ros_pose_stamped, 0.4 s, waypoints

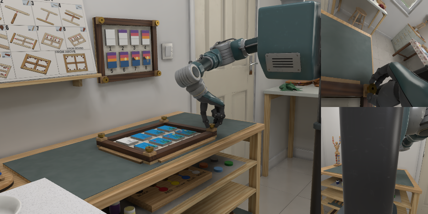R 312 75 66, 0 -1 -100, -42 -91 1, 18, tips 15 30 124, 24 63 125, 6 62 125, -10 40 63, -21 39 57. Base. Camera -330 1006 357, 69 -70 -19, -72 -69 -4
pose: {position: {x: 0.3116, y: 0.0747, z: 0.0663}, orientation: {x: 0.977, y: -0.215, z: 0.000, w: 0.004}}
gripper: {position: 0.0177}
thumb: {thumb_x: 0.0152, thumb_y: 0.0301, thumb_z: 0.1244}
index: {index_x: 0.0241, index_y: 0.0634, index_z: 0.1252}
middle: {middle_x: 0.0057, middle_y: 0.0621, middle_z: 0.1253}
ring: {ring_x: -0.0101, ring_y: 0.0400, ring_z: 0.0634}
little: {little_x: -0.0212, little_y: 0.0393, little_z: 0.0569}
base: {forward: 0.0000, left: 0.0000, turn_left: 0.000}

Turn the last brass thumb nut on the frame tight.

pose: {position: {x: 0.3124, y: 0.0745, z: 0.0671}, orientation: {x: 0.891, y: -0.454, z: 0.000, w: -0.004}}
gripper: {position: 0.0027}
thumb: {thumb_x: 0.0162, thumb_y: 0.0490, thumb_z: 0.1187}
index: {index_x: 0.0228, index_y: 0.0552, index_z: 0.1226}
middle: {middle_x: 0.0055, middle_y: 0.0541, middle_z: 0.1219}
ring: {ring_x: -0.0101, ring_y: 0.0400, ring_z: 0.0600}
little: {little_x: -0.0209, little_y: 0.0399, little_z: 0.0537}
base: {forward: 0.0000, left: 0.0001, turn_left: 0.000}
